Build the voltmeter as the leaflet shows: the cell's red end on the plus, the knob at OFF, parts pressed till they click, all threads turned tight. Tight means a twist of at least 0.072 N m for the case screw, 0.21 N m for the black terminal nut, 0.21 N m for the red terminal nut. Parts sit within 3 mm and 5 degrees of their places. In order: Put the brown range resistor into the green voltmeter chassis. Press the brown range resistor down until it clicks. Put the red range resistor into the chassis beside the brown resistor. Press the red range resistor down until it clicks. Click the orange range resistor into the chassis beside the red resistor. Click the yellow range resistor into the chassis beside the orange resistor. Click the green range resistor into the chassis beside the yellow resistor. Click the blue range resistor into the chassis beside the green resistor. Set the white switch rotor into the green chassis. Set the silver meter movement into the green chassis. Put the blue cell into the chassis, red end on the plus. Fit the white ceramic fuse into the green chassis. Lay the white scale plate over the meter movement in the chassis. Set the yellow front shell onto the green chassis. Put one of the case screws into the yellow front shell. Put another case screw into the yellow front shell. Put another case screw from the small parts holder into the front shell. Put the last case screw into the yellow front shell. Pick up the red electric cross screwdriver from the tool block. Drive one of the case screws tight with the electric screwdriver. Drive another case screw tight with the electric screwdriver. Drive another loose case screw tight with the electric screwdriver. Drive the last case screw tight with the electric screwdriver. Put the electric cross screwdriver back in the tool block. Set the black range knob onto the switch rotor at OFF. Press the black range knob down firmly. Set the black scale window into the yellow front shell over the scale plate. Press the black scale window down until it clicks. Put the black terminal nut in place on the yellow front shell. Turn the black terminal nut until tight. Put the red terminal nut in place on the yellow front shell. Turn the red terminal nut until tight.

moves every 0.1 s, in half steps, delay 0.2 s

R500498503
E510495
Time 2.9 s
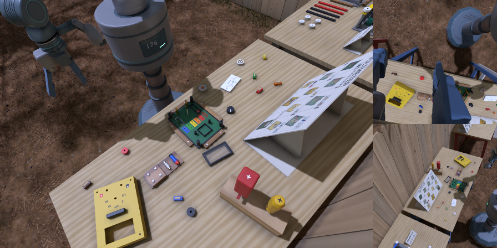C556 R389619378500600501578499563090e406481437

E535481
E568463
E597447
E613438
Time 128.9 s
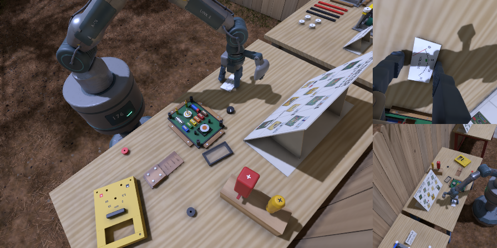C556 R532674410506600495578493438065e450555418

hold
R497502500
R497502500500500500475
hold
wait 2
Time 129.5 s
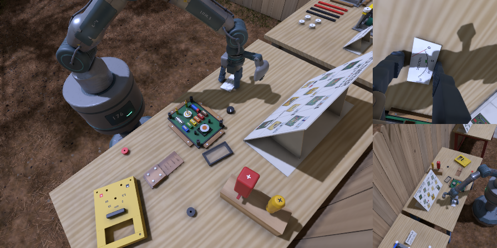C556 R532675410506600495578492438065e450556418

hold
hold
hold
hold
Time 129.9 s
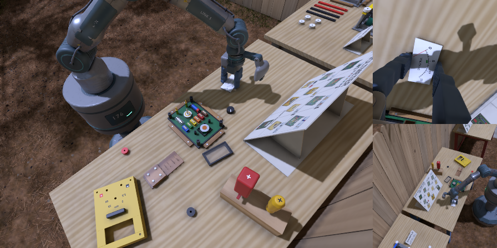C556 R532675410505600495578493438051e450556418

R497480500
R495456497
R486430483
R475424461500504500500
R461444431500506500500
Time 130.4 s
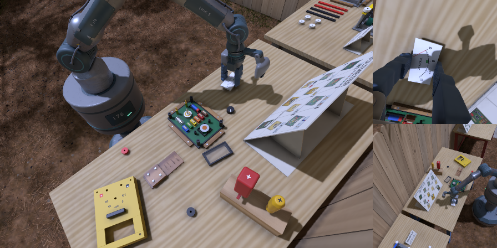C556 R531665407506600495578492438050e446551417

R448472411500508500500
R444490401500510500500
R442496402498510501500
R442498402499510501500
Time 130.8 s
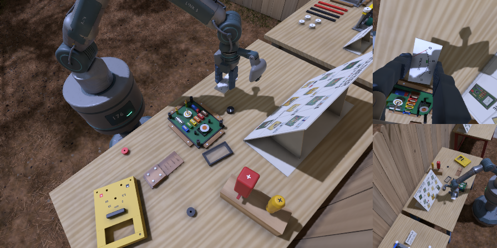C556 R522659390506600496574492434050e438544409

R443496400499510501500
R441496398499510501500
R442498400499510501500
R444500405500508500500
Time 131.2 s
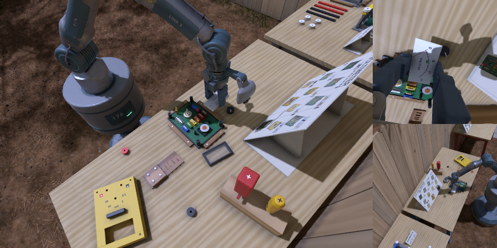C556 R509659368505600495569493428051e432541399

R450504416499506499500
R463514442497504500500
R480524469
R494518489499502502500
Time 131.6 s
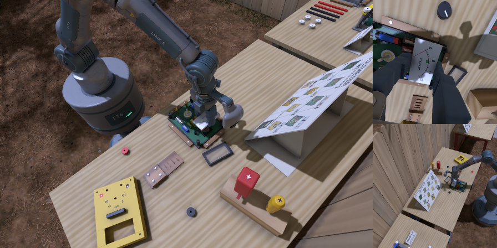C556 R499662350505600495566492425050e428540391

R497504497
hold
hold
hold
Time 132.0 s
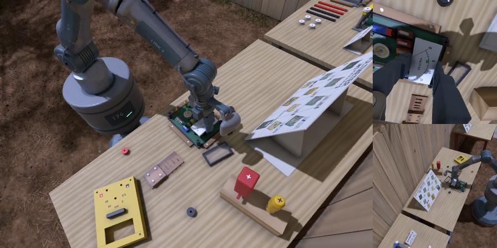C556 R499664349505600494565493424050e429542390

hold
hold
R496496502
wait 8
R498500496501498498500
R498506490501498496500
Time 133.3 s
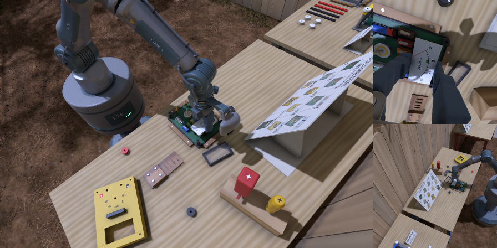C556 R498664349505600494565493424050e428542390

R497508492
R497508497
R497512503
R497516503
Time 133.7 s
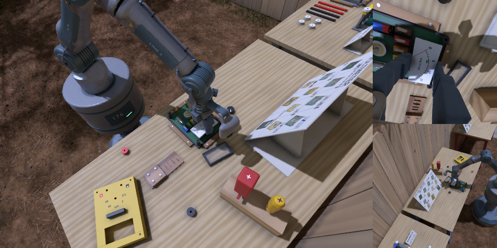C556 R498666348507600495565492425050e429542388

R497510500
hold
hold
R497502500
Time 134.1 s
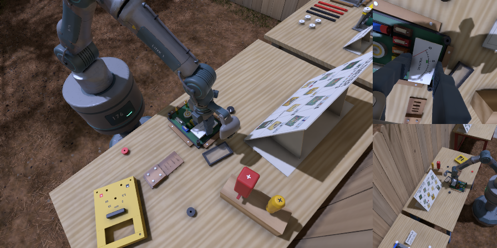C556 R498667348505600495566493425050e430543388

R497500500
hold
R497500500501500498510
R497500500501500498507
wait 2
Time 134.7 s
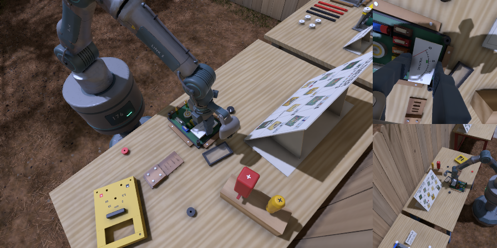C556 R498667348505600495565493425050e430543388

hold
hold
hold
hold
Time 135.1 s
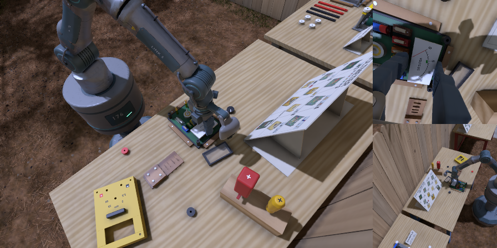C556 R498667348506600495565492425058e429543388

R500496500
R500494500
R498488499
R497482497
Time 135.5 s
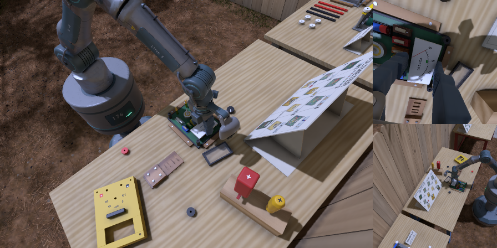C556 R499667348506600495565492425058e430543388

R491468495500496500500
R478458489500486500500
R447464466499458501500
R415480444499430501514
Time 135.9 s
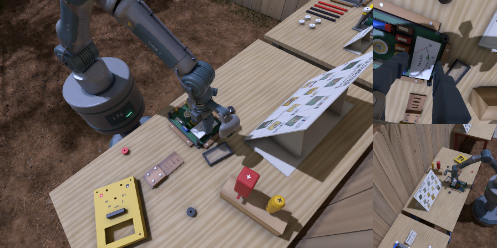C556 R495660345507600496572492431058e426540389

R402490436500416503500
R403494437499410503500
R404496439497410503500
R405496438497414505500
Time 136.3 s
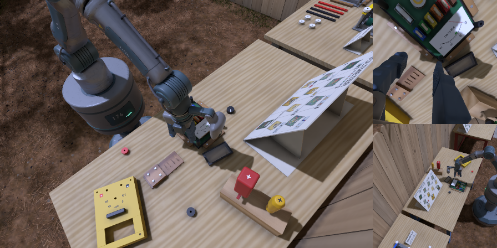C556 R475659332507600500599493488072e415536383

R420496449498432504500
R442496463500456502500
R469498482500478502500
R489498494
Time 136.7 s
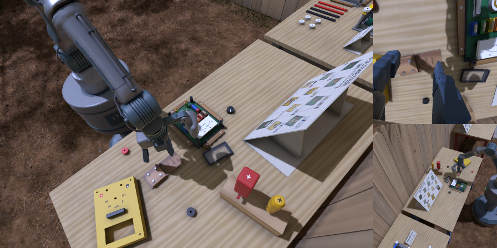C556 R460658321506600502595493532072e408535378

hold
hold
hold
hold
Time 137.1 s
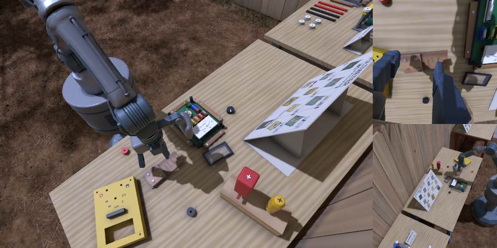C556 R460658321505600502594494533072e408535377

hold
R501498503
hold
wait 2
B501497500
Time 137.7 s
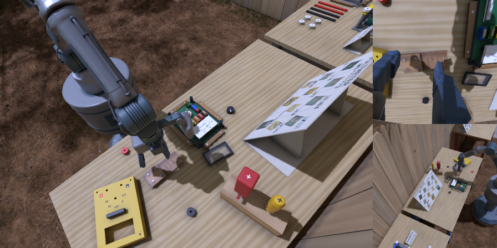C556 R460658321505600502594494533072e408535377

B503487500
B507474500
B510462500
B512453500
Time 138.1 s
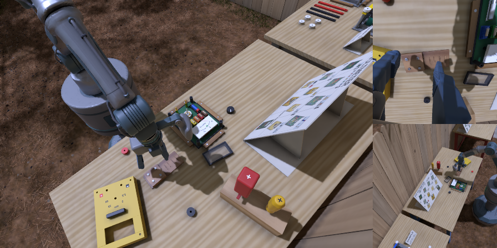C556 R455658315505600502594495533072e404535373

B514446500
B515442500
B515442500
B514445500
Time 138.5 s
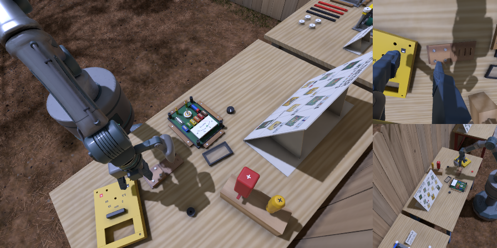C556 R440658295505600502594494533072e390535354

R499496504 B513452500
B510462500
B507474500
B504487500
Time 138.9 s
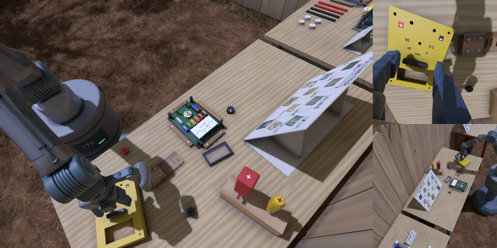C556 R429658280505600502594494533072e377535337

hold
hold
hold
hold
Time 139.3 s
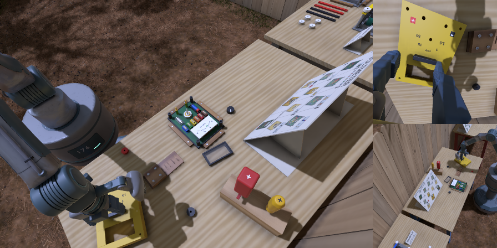C556 R428658278505600502594494533072e375535334

hold
hold
hold
hold
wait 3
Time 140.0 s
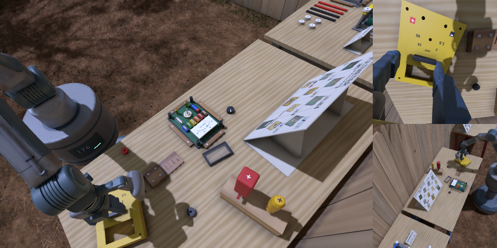C556 R428658278505600502594494533072e375535334

hold
R504510501
R508520503
R506518502
R502512501
R497518501
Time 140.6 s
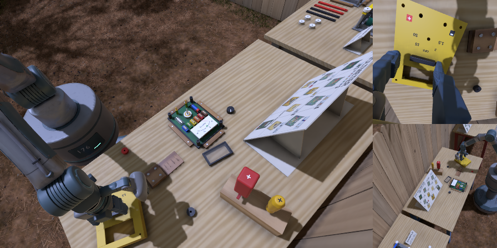C556 R429662278505600502594495533072e377536332

R497526501
R499516502
R499504502
hold
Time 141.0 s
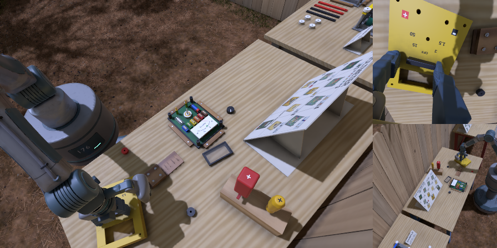C556 R429666278505600502594495533072e379538331

R497498501499500502473
hold
hold
hold
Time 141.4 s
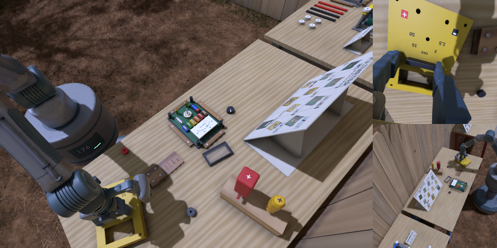C556 R429666278504600502594495533069e379538331

hold
hold
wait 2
R501474503
R507452511
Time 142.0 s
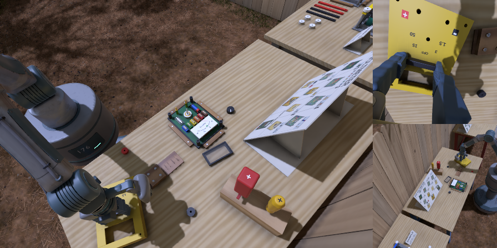C556 R429666278504600502594496533059e379538331

R528446541498496499500
R549454572500492500500
R565468591500490500500
R567480600502488501500
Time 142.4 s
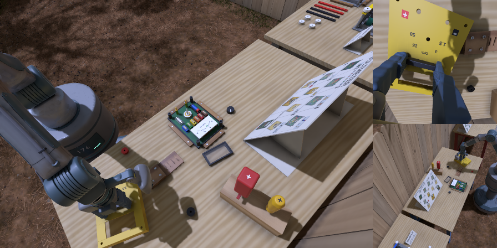C556 R437656289504600501593496536059e378534339

R569486603503488499500
R570488602501488498500
R571488600501486498500
R570486600503484499500
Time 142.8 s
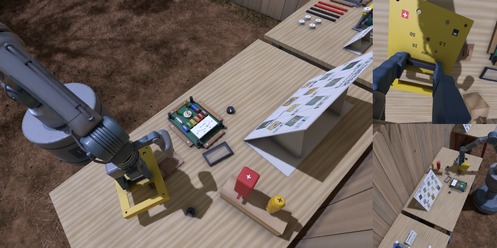C556 R452653311504600501589496545059e383532349

R569486601503486499500
R569486602501486498500
R569488600501486498500
R570486600503486499500
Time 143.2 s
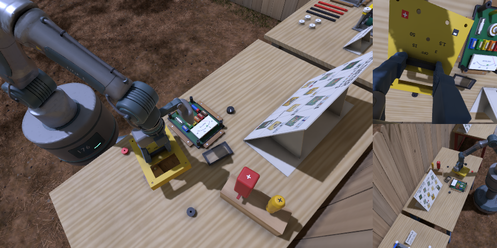C556 R468651333504600502584496554059e390533358

R568486600503486499500
R568488601501488498500
R568488597501488498500
R560492589501490498500
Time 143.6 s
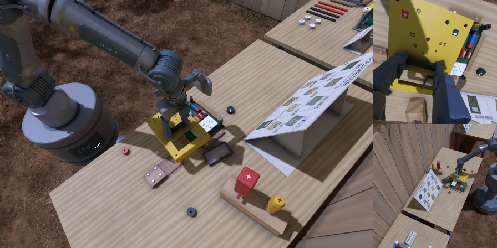C556 R483649355503600502578496562059e398537367

R544506564501494498500
R525518536501496498500
R508514515
hold
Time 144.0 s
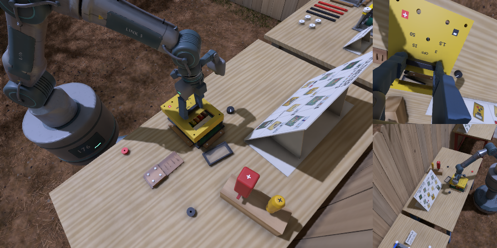C556 R491651366503600503575496565059e405542372

hold
hold
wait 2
R497496497
hold
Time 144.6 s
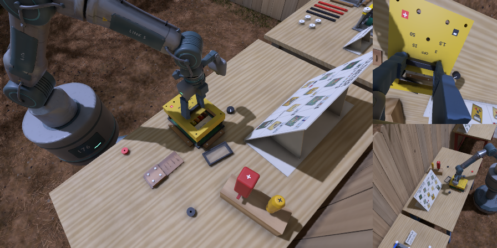C556 R492651367504600503575495566059e405542373

R496496499
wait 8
R499498502
R500502503
R500504503
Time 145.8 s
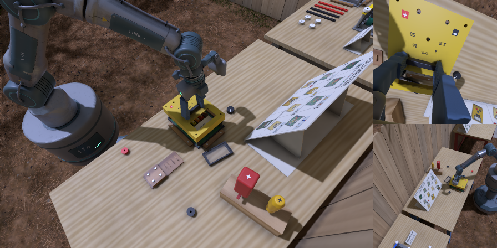C556 R492652367504600503575495566059e405542372

R499508502
R497516500
R497524500
R497528500
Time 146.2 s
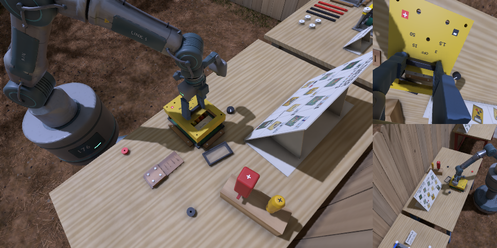C556 R492654367504600503575495566059e406543372

R497526500
R497514500
hold
hold
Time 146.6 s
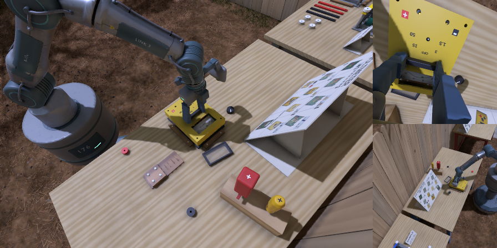C556 R492660367504600503575495566059e408545372

hold
hold
R497506500
R497514500
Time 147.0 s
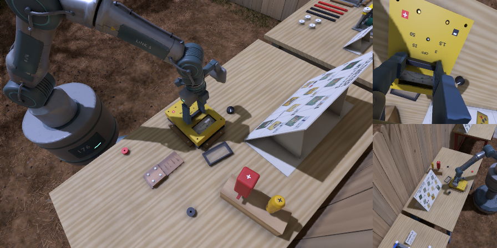C556 R492660367504600503575495566059e408545372

R499514502
R499508502
R497506500
R497508500
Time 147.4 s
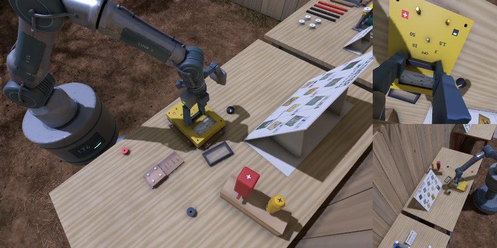C556 R492664367503600503575496566059e410547372

hold
hold
R497504500
R497500500
hold
R497500500501500498510
R497500500501500498506
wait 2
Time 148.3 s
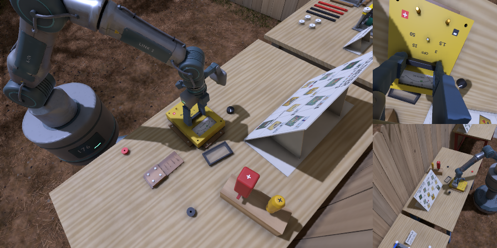C556 R492664367503600503575496565059e410547372

hold
hold
E500508
E500532
E500562
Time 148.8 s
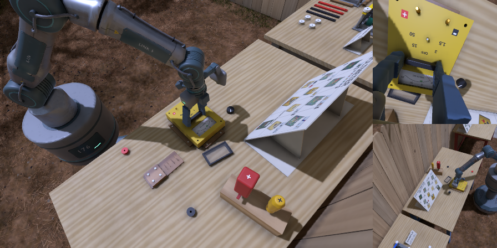C556 R492664367504600503575495565065e410547372

E500584
E500586
E500565
hold
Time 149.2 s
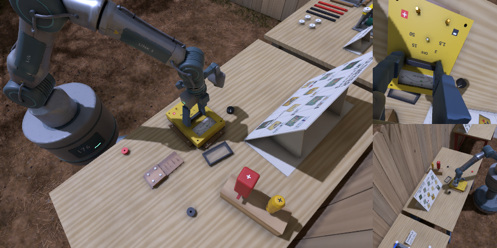C556 R492664367504600503575495565065e410547372

hold
hold
hold
hold
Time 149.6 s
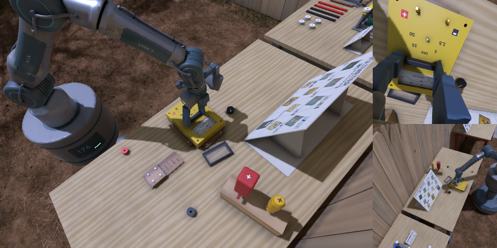C556 R492664367504600503575495565065e410547372

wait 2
R497498500
R499494502
R499484502
R497470500
R493458496502504501500
R483456486506510505500
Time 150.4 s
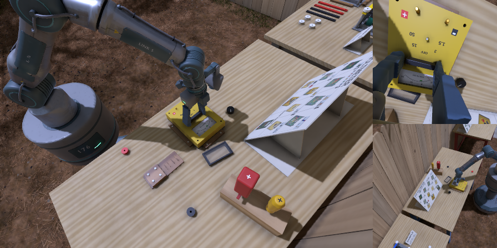C556 R492662367504600503575495565065e409546372

R458474457521528518500
R433496430537548527500
R421508421551562528500
R422510426559568525500
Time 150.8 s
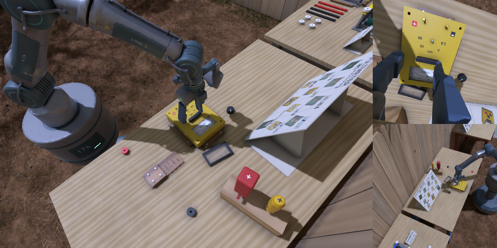C556 R486655361496599514585496552065e406545364

R429508429562568518500
R436506431564568509460
R439504431564568501460
R442502428564568492460
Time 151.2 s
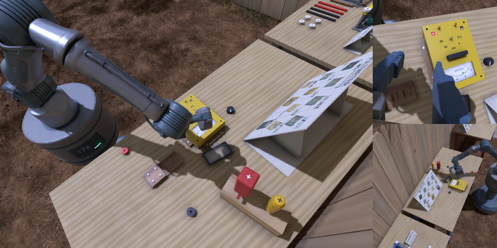C556 R471658345500582557600499502065e401549341

R442502425562568483465
R442502418558570477500
R440506414552568470500
R441508414544562468500
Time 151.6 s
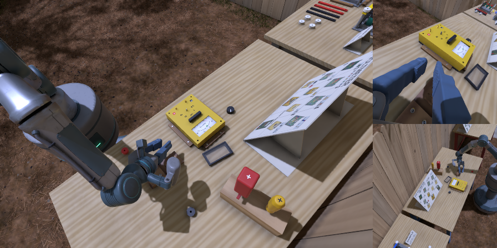C556 R459658328542546578587502451014e389554318

R455516435530544476500
R471522461516524484500
R489516486506510492500
hold
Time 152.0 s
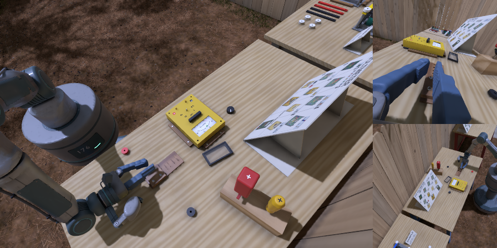C556 R447661311577514562562505422014e379566302

hold
R499498502
hold
hold
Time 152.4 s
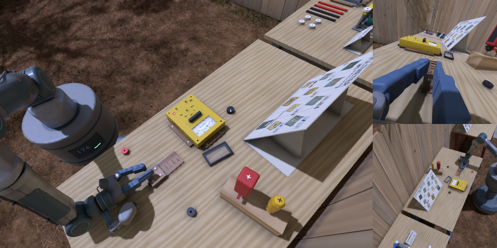C556 R447663310579511560560505420014e379567301

hold
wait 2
R503504503502500501500
R505510504504500501500
R503512503
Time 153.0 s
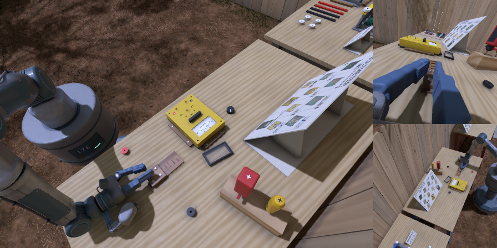C556 R447663310579511560560505420014e379567301

R502508500
R500508500
R500510502
hold
